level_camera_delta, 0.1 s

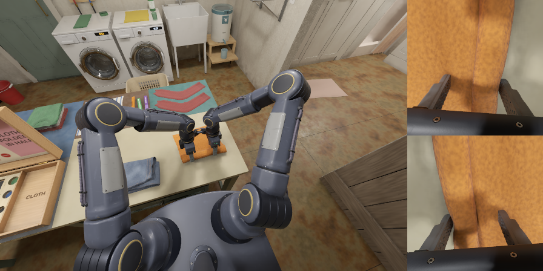R 50 715 401, 5 99 -15, -27 16 95, 68. L -72 715 365, 4 99 -16, 27 -16 -95, 71. Base. Head -16 56. Camera 1557, 0 83 56, 100 0 0

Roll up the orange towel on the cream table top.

R500499504489499498494 L499500503490499496490 B500500500
